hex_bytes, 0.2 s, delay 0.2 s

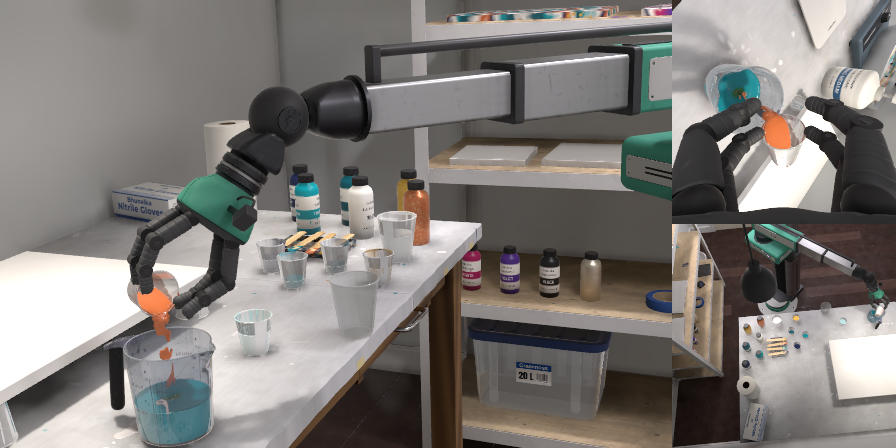R -218 329 969, -58 77 -27, -67 -64 -37, 44, tips 18 -31 146, 18 30 146, -18 30 147, -18 -31 147. Camera 511, -1 26 97, 100 5 0

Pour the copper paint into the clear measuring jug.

8157EA7EB7EA80464EA4D800800800800800800800800800800800800
